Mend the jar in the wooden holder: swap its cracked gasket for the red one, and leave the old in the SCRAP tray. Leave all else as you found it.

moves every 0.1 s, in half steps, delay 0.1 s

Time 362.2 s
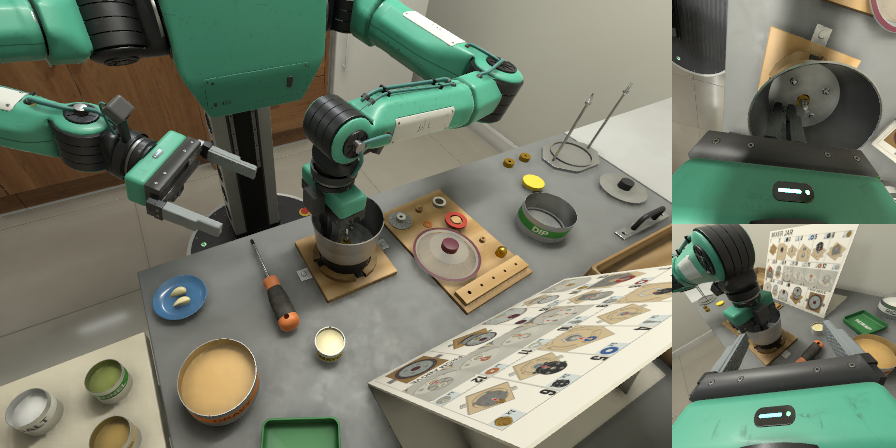C547 R469592342594526478477500403110e328554360 L501625354499600499565500424008e573582413

L502502504503382500500e496510499
L500502506503384500500
L500502506500384500500
L502502504500382500500
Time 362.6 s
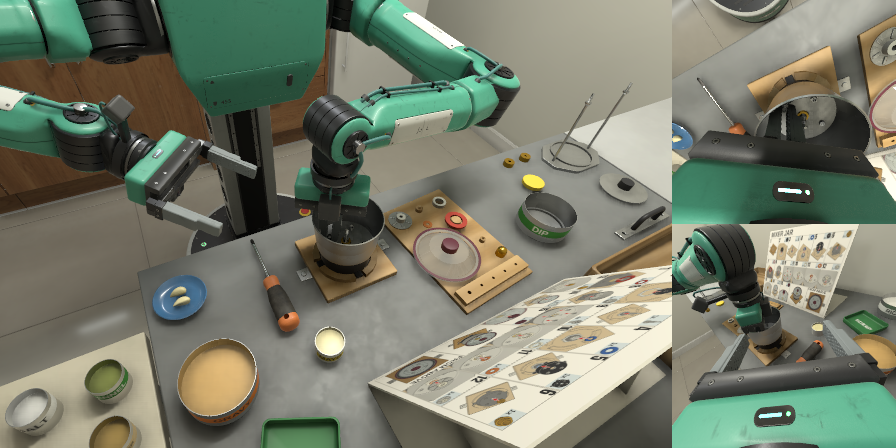C547 R469592342594526478477500403110e328554360 L501625354500600500599500488008e572585413

L502502504501382498500e496512499
L502502504501384498500e501484498
L502502504501384498500e503476497
L500502506500384500500
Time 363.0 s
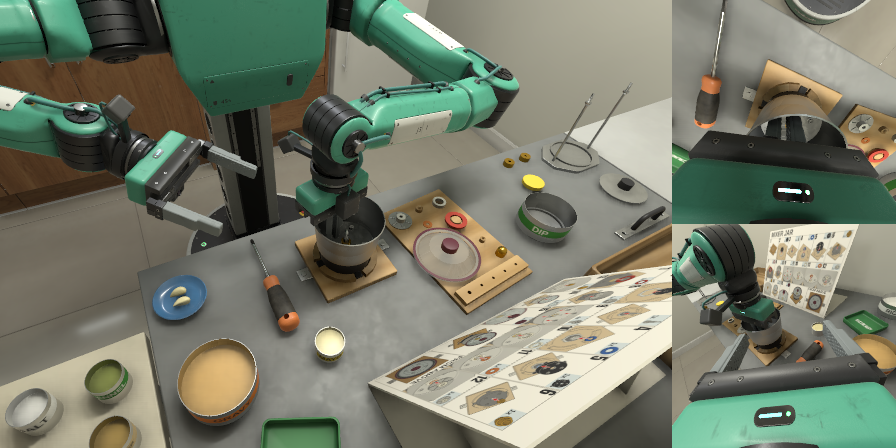C547 R469592342594526478477500403110e328554359 L501625354500600499568500574008e572585413

L500502506500384500500
L500502506502408501510
L500502506502454501507
L500502503
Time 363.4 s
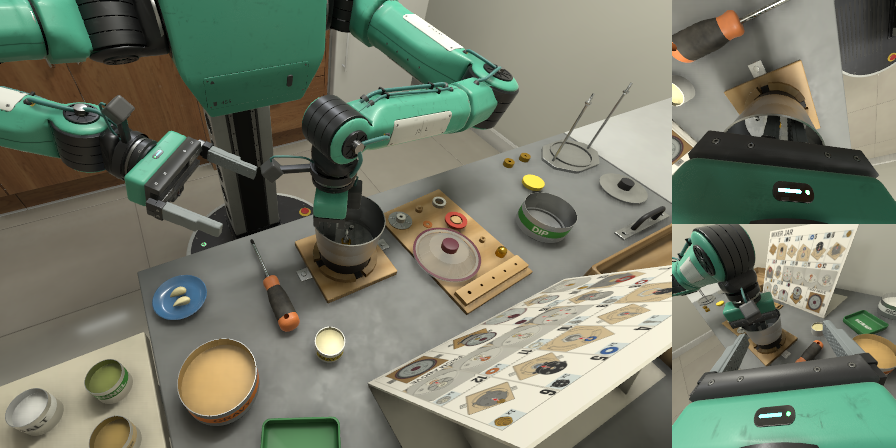C547 R469592342594526478477500403110e328554360 L501625354500600500507500600011e572586413

L502500501500498500500
L502494501
L504482501
L504478501500524500500
